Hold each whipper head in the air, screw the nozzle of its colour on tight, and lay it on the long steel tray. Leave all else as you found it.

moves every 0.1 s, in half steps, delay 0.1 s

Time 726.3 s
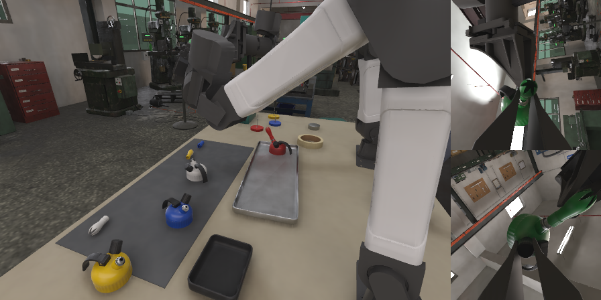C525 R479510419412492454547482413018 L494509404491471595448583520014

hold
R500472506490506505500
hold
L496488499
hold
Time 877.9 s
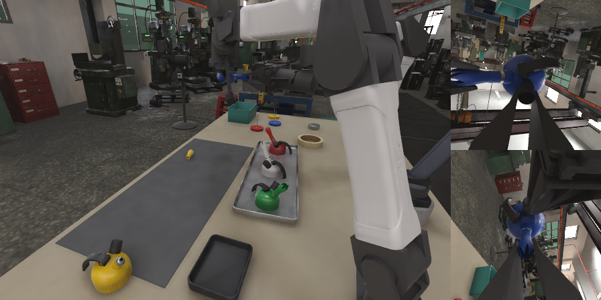C525 R507527437426503567495400499018 L498515439500520598400491502018

R502516501448506543500
hold
hold
R504508501495502502519 L496468501511498506500
R501500503505500498500 L503472497507500505500
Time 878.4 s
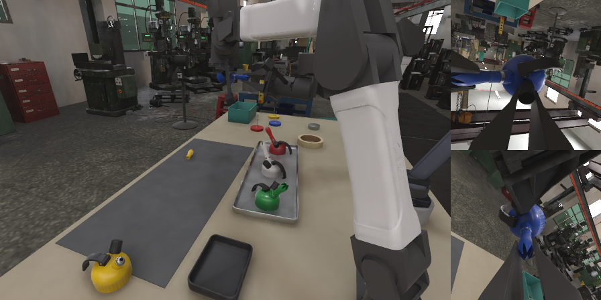C525 R507527437426503567518405525017 L498515439500520598400491502018

R499498502 L505468485506502502500
L505464468501504498500
L495478437491504490500
R500496500 L482494402478504479500
L465502360470500466500
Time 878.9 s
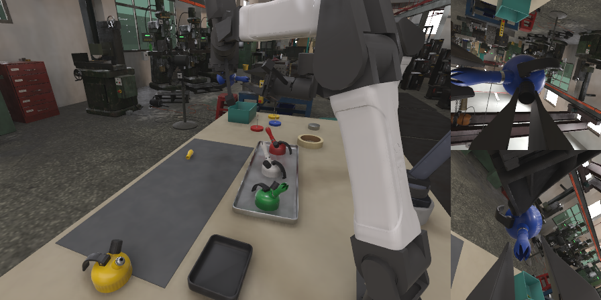C525 R507527437426503567516404523036 L498517437501523597400494503018

R504496501 L458504328464494453500
R520496499502504501500 L463510308460484439500
R538498495503506499500 L482518308458478427500
R558504491506506496500 L514556326453472413500
R574508490507502492500 L540598349444466401500
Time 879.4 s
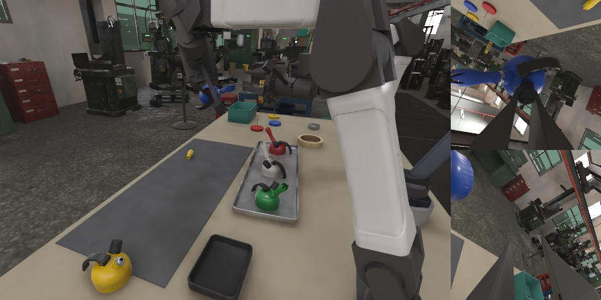C525 R508528436426504567515404522036 L484526410500546589403521489018

R576506508507498492500 L557620361437458397500
R569506531 L569630368430452394500
R558506546505500493500 L579626369426450393500
R541510545502500494500 L582612372424446394500
R526514535 L584598379425444396500
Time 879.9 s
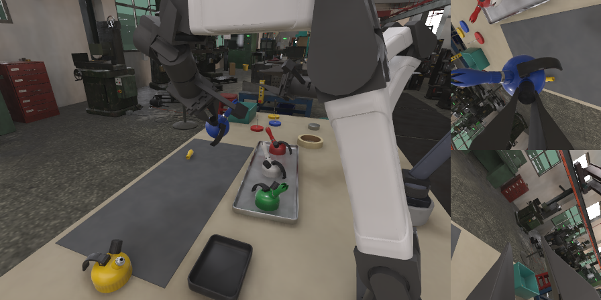C525 R520527438425503567516404521036 L490544388512569571429556457018

R514516520503498492500 L587588393426442399500
L593582431431442403500
R504516501 L597580480435444409500
L595588537445446416500
L592598582452450425500
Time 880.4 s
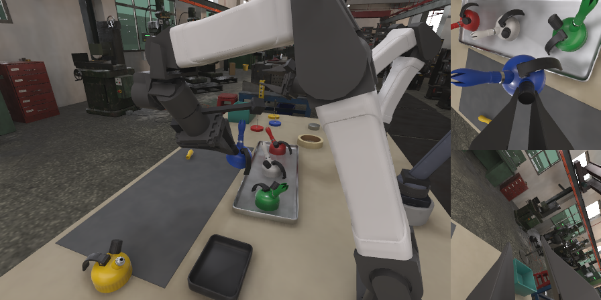C525 R521527442426503567515403521036 L503558374534580549478558421018

L589608596462462441500
L577610587471472456500
L555600560483480470500
L531588532492486482500
L512574515495492492500
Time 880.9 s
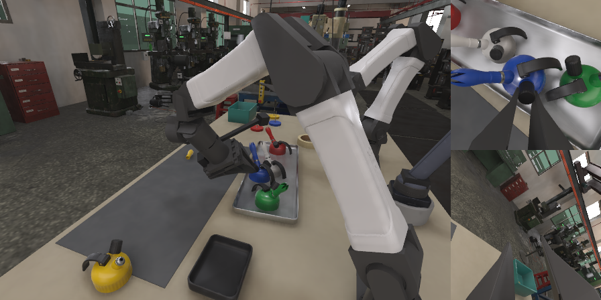C525 R521527441425503567515403521036 L518577385549579537504540408018

L499562502494496498500
L496546499494498498500
L496540494492498499500
hold
L498538493
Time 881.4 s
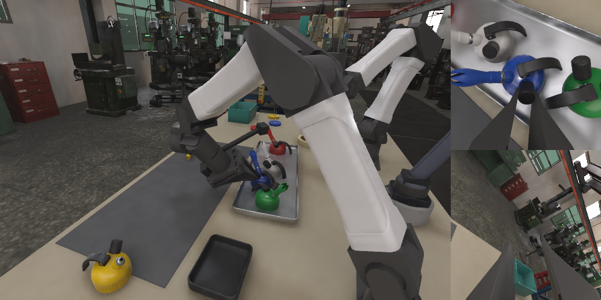C525 R521527442425503567515403521036 L519582386550578537507539408018

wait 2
L496516499496500501515
L496498501499500502500
L491486495500502500500
L487474489
L479458482501504503500
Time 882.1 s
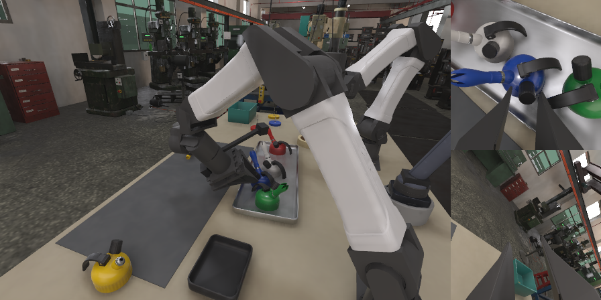C525 R521527442425503567515403521036 L519582386551578537507539408033

L469444474502508507500
L459450472504514512500
L448462479510524520500
L437480505522540538500
L427498531534554553500
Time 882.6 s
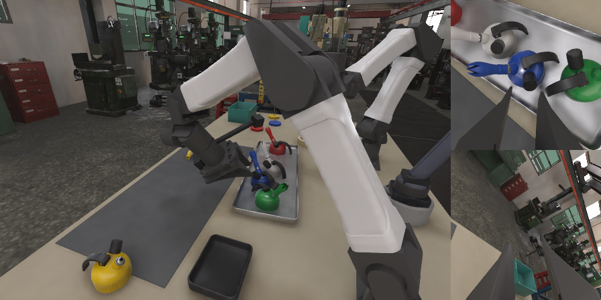C525 R521527442425503567515403521036 L514575384549579538503542409033

L420518552542566566500
L414530561546574574500
L413530571545578580500
L409522580546580585500
L402516588545578588500
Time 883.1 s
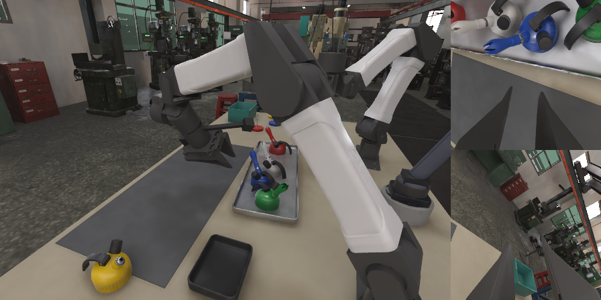C525 R521527442425503567515403521036 L502573391535583544462555426033

L398514595544578590500
L393520602543576594500
L390526609540574595500
L390530616539572597500
L388526621536570600500
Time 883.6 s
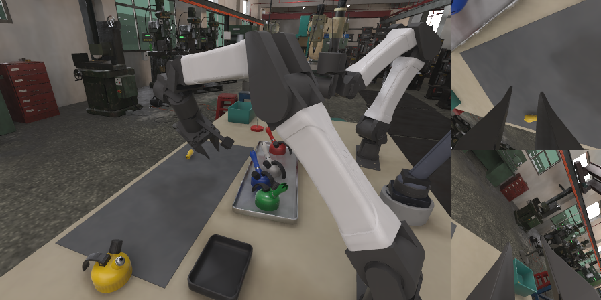C525 R521527442425503567515403521036 L488573406516582555416540465033

L391518624535568602500
L395508626534564601500
L406498619530558594500
L420492609526548582500
L443496586518536562500
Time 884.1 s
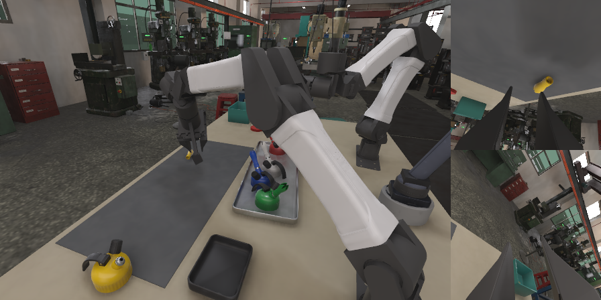C525 R521527442425503567515403521036 L474576424499574568400497502033

L466504560511522540500
hold
L487514523
hold
L491514514
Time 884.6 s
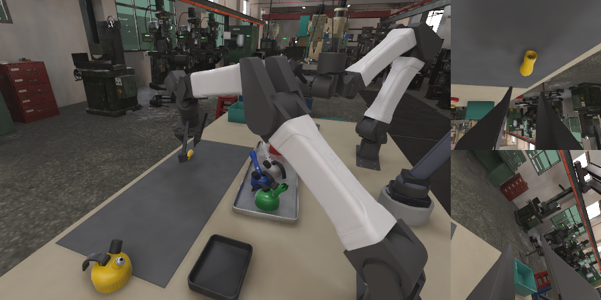C525 R521527442426503567515403521036 L468574433493567574405474515033

L491518512
L494534511497498501500
L497554509494494498500
L498572512495492496500
L499584515495492496500
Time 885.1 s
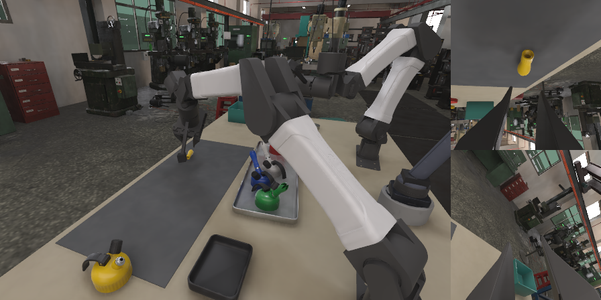C525 R521527442426503567515403521036 L468575434492567574405473515033

L503584516495494496500
L506580513
L508574507493496495500
L510564502
L509554499
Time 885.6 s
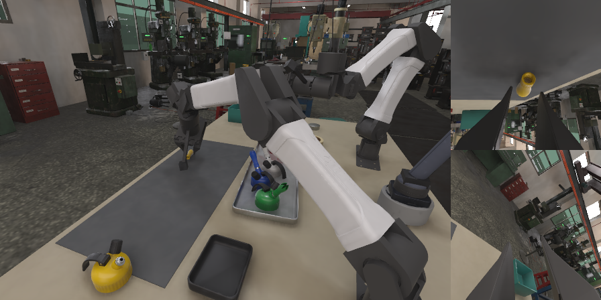C525 R521527442426503567515403521036 L467583435491568573404474513033

hold
hold
L506538500495498496467
hold
hold
